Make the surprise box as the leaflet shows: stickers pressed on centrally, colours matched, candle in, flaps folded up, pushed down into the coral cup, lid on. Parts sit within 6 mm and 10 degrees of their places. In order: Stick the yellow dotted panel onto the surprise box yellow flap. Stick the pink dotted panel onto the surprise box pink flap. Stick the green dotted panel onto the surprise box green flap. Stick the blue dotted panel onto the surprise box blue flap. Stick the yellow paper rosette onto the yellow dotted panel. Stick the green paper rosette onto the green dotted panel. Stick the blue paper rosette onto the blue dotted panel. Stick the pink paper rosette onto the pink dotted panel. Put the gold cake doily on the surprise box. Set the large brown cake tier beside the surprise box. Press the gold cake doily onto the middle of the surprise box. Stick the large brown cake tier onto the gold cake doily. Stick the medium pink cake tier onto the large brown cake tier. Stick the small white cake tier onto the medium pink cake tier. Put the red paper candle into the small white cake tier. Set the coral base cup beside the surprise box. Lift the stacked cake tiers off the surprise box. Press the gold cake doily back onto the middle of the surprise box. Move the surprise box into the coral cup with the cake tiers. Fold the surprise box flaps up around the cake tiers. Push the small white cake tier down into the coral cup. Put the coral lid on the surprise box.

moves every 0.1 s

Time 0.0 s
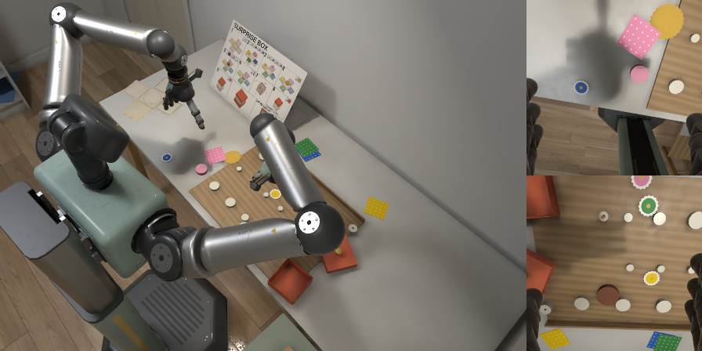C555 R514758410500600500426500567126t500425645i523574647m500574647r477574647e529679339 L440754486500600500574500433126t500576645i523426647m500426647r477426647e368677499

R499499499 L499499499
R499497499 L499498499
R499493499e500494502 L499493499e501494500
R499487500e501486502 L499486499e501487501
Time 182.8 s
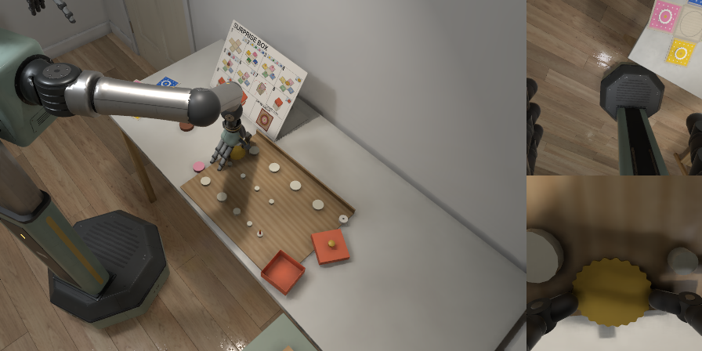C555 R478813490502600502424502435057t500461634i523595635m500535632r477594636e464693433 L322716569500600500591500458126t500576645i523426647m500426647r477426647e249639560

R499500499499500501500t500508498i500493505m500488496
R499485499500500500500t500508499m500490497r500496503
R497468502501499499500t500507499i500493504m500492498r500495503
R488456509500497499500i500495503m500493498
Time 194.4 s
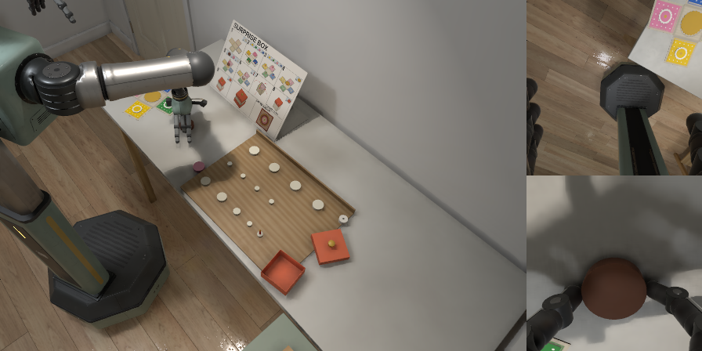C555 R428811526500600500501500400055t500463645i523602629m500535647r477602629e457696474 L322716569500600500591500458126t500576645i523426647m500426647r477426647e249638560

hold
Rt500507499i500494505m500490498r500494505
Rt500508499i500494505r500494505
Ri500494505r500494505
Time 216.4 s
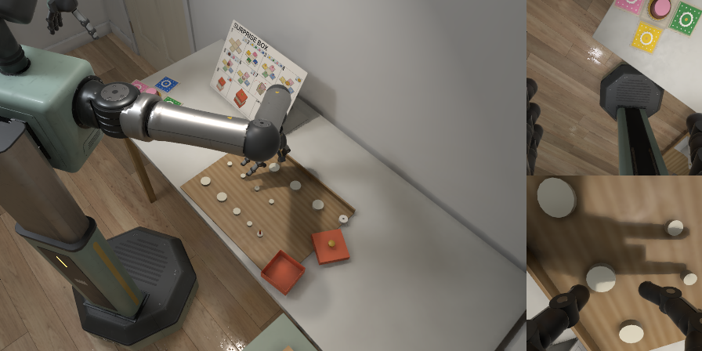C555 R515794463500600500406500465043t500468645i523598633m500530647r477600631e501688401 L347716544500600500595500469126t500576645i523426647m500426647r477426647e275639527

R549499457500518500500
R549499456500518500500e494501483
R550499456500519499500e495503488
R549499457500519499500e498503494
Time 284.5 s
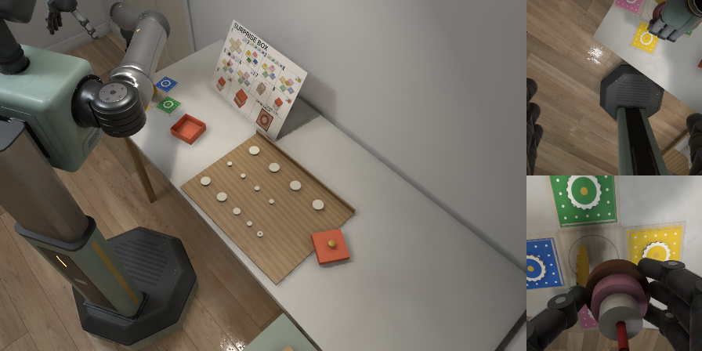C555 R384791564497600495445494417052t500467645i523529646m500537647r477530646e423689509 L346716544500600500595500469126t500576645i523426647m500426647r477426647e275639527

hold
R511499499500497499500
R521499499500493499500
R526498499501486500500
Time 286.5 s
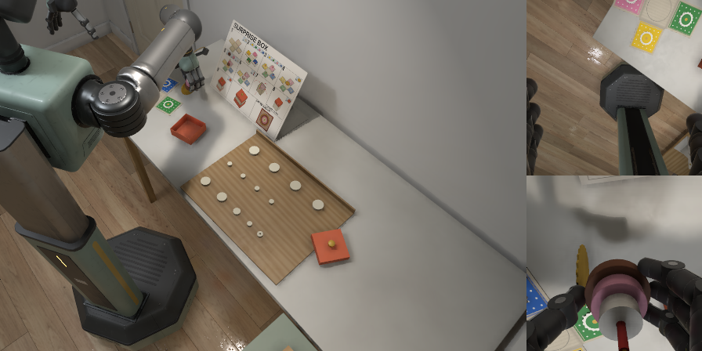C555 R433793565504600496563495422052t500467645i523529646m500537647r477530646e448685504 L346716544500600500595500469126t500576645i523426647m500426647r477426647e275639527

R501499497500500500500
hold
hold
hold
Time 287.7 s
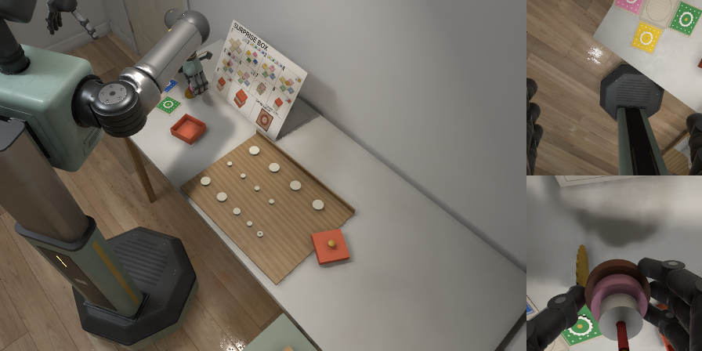C555 R437795560504600496563495422052t500467645i523529646m500537647r477530646e454684501 L346716544500600500595500469126t500576645i523426647m500426647r477426647e275639527

R508504489t500513497i500496499m500488499
R508506489
R508508489
R508510489
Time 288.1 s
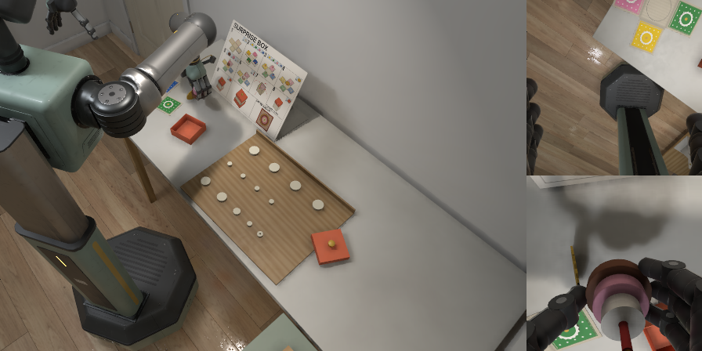C555 R440796556503600497563496422052t500469644i523530646m500538647r477530646e459684498 L346716544500600500595500469126t500576645i523426647m500426647r477426647e275639527

R507511490
R506512491t500510498i500494498m500485498r500494499
R507511491
R507508491
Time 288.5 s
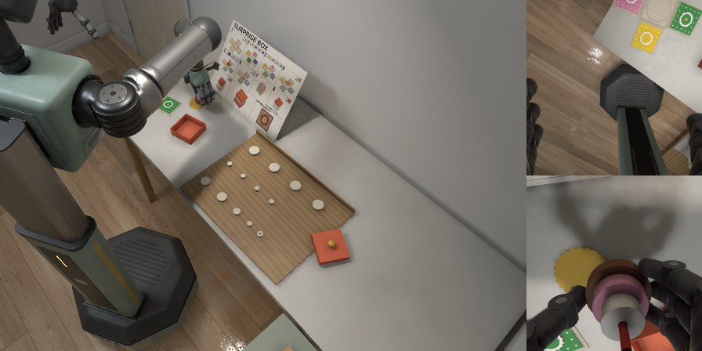C555 R443801552503600496563495422052t500468644i523529646m500538647r477530646e462686497 L346716545500600500595500469126t500576645i523426647m500426647r477426647e275639527

R506507490i500496499m500487498
R506508490
R506509491
R505509493
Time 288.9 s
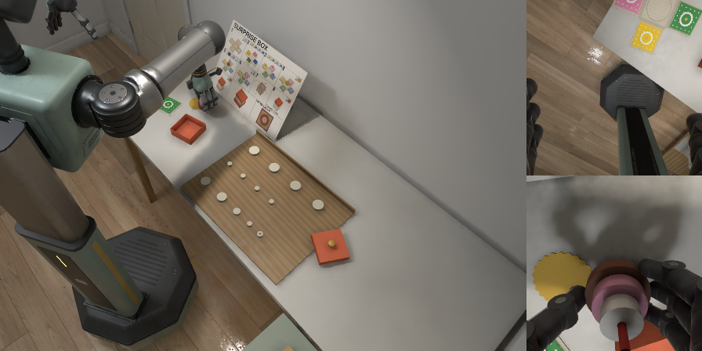C555 R446805548504600496563495422052t500468644i523529645m500537647r477530646e464688495 L346716544500600500595500469126t500576645i523426647m500426647r477426647e275639527

R504508494
R503505496
hold
hold
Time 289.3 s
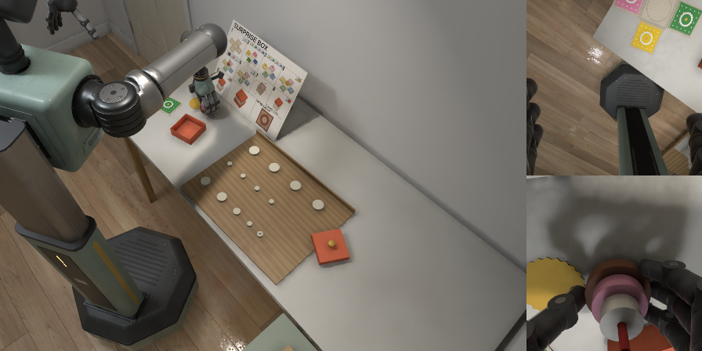C555 R447808547503600496563495422052t500468644i523529645m500537647r477530646e465689494 L346716544500600500595500469126t500576645i523426647m500426647r477426647e275639527

hold
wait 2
R499499500
hold
hold
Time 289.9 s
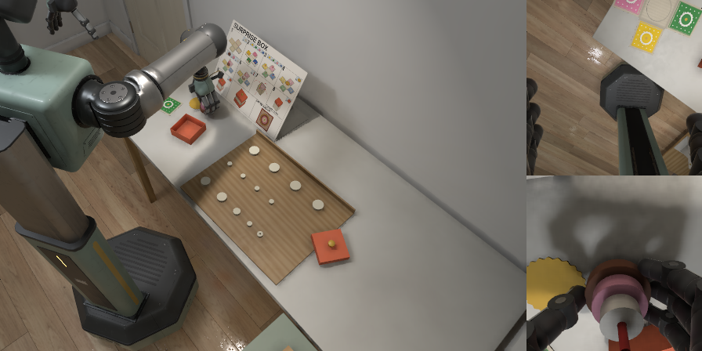C555 R447807547503600496563495422052t500468644i523529645m500537647r477530646e465689494 L346716544500600500595500469126t500576645i523426647m500426647r477426647e275639527

hold
R507499493
R514499486
R519498482e519502486
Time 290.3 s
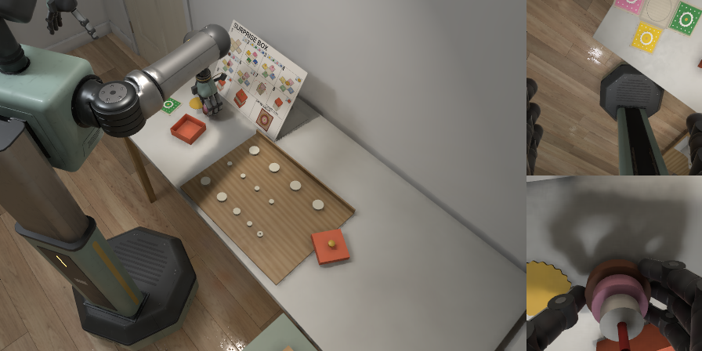C555 R450807545504600496562495422052t500468644i523529645m500537647r477530646e468689492 L346716544500600500595500469126t500576645i523426647m500426647r477426647e275639527

R521498481e520504485
R523499480
R522500480
R520502482
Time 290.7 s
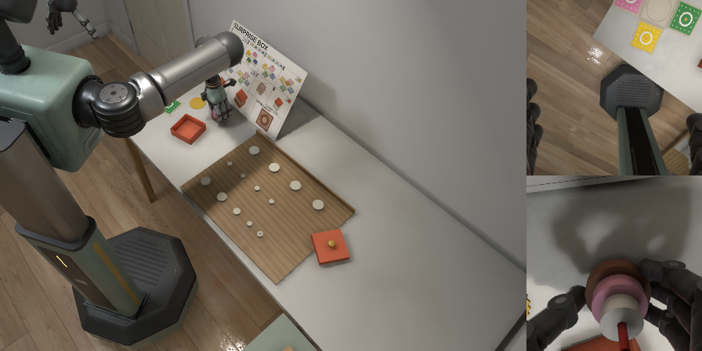C555 R460807536503600496562495422052t500468644i523529645m500537647r477530646e477689484 L346716544500600500595500469126t500576645i523426647m500426647r477426647e275639527

R517505483
R513507487
R508508491
R504506496
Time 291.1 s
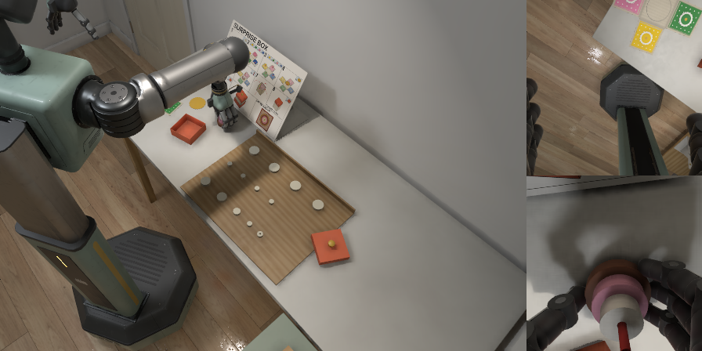C555 R466811531503600496562495422052t500468644i523529645m500537647r477530646e481690480 L346716544500600500595500469126t500576645i523426647m500426647r477426647e275639527

R500504499
R499502499
hold
R500500499
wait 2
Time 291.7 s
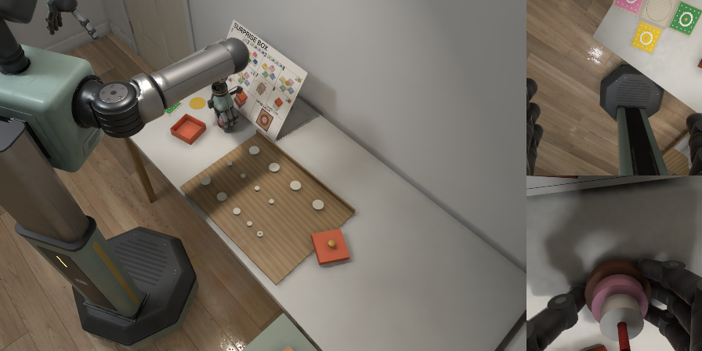C555 R466812531503600496563495422052t500468644i523529645m500537647r477530646e481690480 L346716544500600500595500469126t500576645i523426647m500426647r477426647e275639527

Rt500506499i500498500m500494499r500498499
Rt500499500i500499500m500499500r500499500
Ri500501500m500501500r500501500
Rt500499500r500501500
Rt500499500i500501500m500501500r500501500
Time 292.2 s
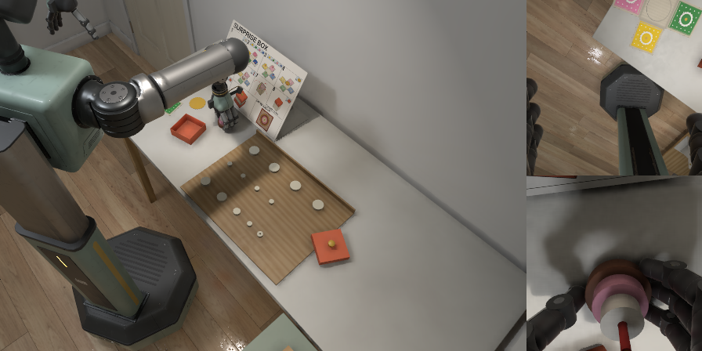C555 R466812531503600496563495422055t500467644i523530646m500539647r477531646e481690480 L346716544500600500595500469126t500576645i523426647m500426647r477426647e275639527

Rt500498500i500501500m500501500r500502500
Rt500494500i500506500m500505500r500506500
Rt500488500i500513500m500509499r500512500
R499500499t500482500i500515500m500511499r500514500
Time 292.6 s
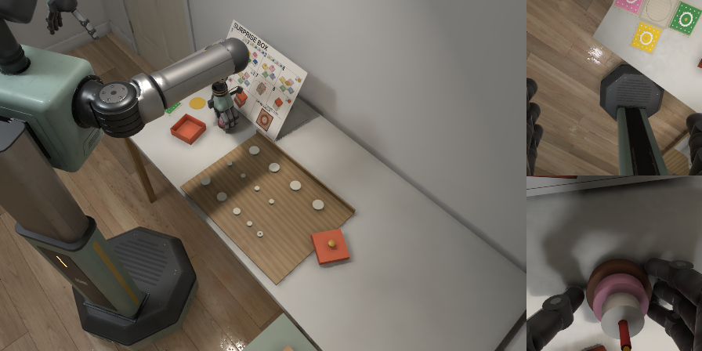C555 R466812531503600496562495422065t500462644i523538646m500545647r477539646e481690480 L346716544500600500595500469126t500576645i523426647m500426647r477426647e275639527

Rt500482501i500511501m500507500
Rt500484500m500502500r500505500
Rt500488500m500499500
Rm500497500
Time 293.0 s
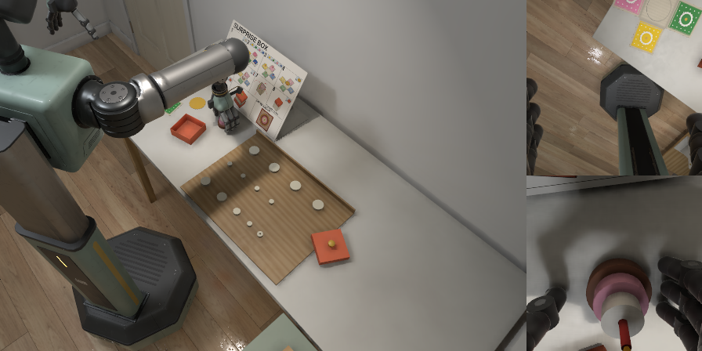C555 R466812531503600496562495422085t500446644i523546647m500549647r477546646e482690480 L346716544500600500595500469126t500576645i523426647m500426647r477426647e275639527

Rt500496500m500497500
Rt500499500
Rt500501500
Rt500503500m500499500
Rt500504501
Rt500505501
Rt500506501
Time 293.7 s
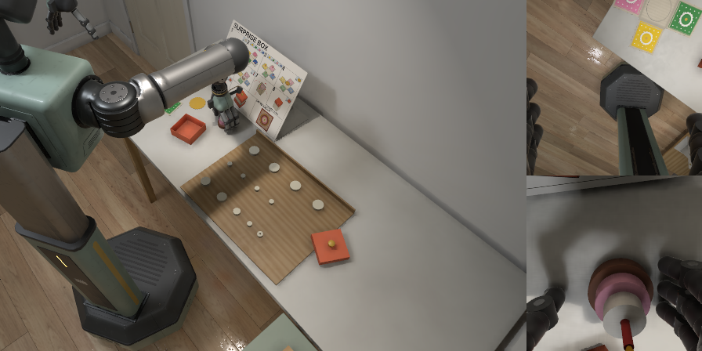C555 R466812531503600497562495422083t500446645i523546647m500547647r477546646e481690480 L346716544500600500595500469126t500576645i523426647m500426647r477426647e275639527

R500495498t500507501
R500485498t500508500
R500471500500500500500t500504500
R500460500502500502500
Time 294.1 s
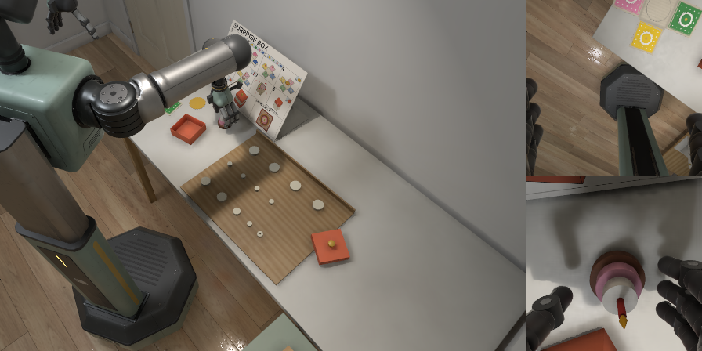C555 R466806531503600496562495422076t500453645i523546647m500546647r477546646e483687478 L346716544500600500595500469126t500576645i523426647m500426647r477426647e275639527

R498459500
R497467500502500502500t500499500
R497478502
R498490501
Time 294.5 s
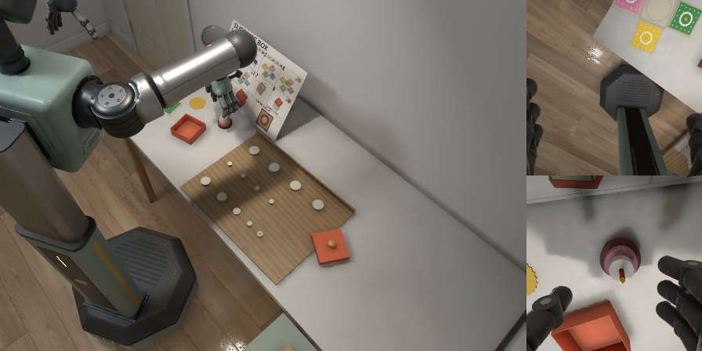C555 R465791531500600500562500422076t500452645i523546647m500546647r477546646e487679473 L346716544500600500595500469126t500576645i523426647m500426647r477426647e275639527

hold
hold
hold
Rt500498500i500503500m500501500r500503501
Rt500492502i500517500m500508502r500515501
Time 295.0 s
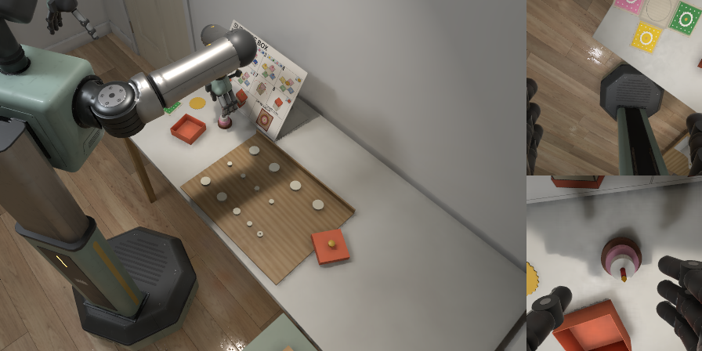C555 R465791532500600499562500422076t500452645i523547647m500546647r477546646e487679473 L346716544500600500595500469126t500576645i523426647m500426647r477426647e275639527

Rt500483502i500534496m500518502r500536496
Rt500475500i500542490m500521501r500547487
Rt500479498i500535488m500520498
Rt500486498i500522489m500512498r500522487
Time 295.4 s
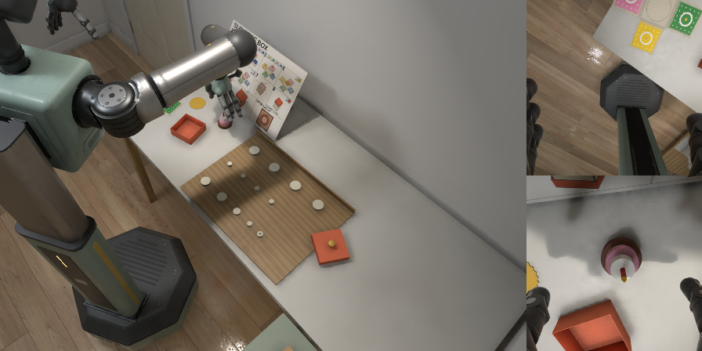C555 R465791532500600499562500422123t500429646i523592638m500570648r477593637e487679473 L346716544500600500595500469126t500576645i523426647m500426647r477426647e275639527

Rt500494499i500512491r500512491
Rt500497499i500508493
Ri500504496
R492500501500499500500t500503500i500505495m500496500
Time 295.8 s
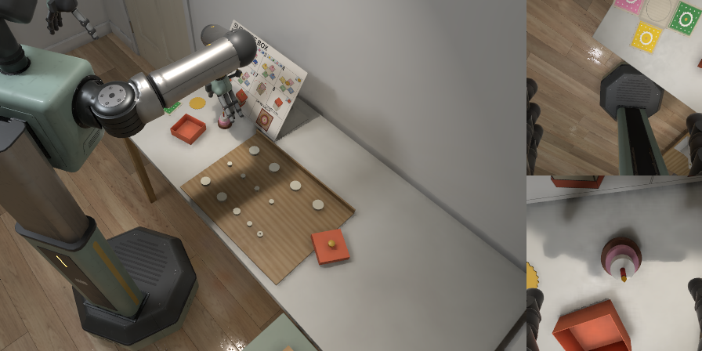C555 R465791532500600499562500422126t500425645i523598634m500574647r477602629e487679473 L346716544500600500595500469126t500576645i523426647m500426647r477426647e275639527

R479502504500498500500t500506500m500493500
R465504508500497500500t500509500m500490500
R452506513500495500500t500511500m500490500e474504530
R451507524501493500500t500510500m500489500
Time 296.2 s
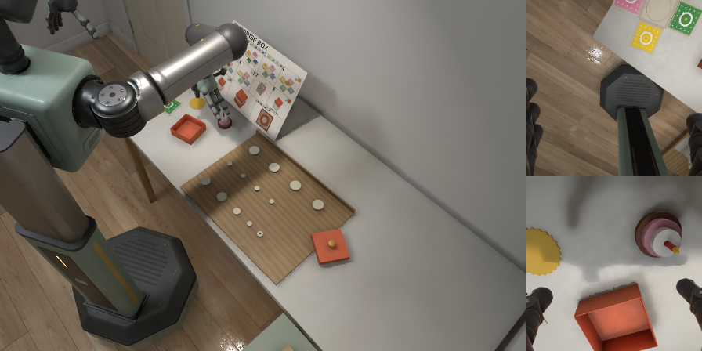C555 R451793536500600499566500425112t500434646i523598633m500564647r477603629e480680482 L346716544500600500595500469126t500576645i523426647m500426647r477426647e275639527

R459507538501492500500t500508500m500489500
R472513542500493500500t500506499m500489499
R484522538500494500500t500505499m500489500
R493527528501496500500t500506499m500489498
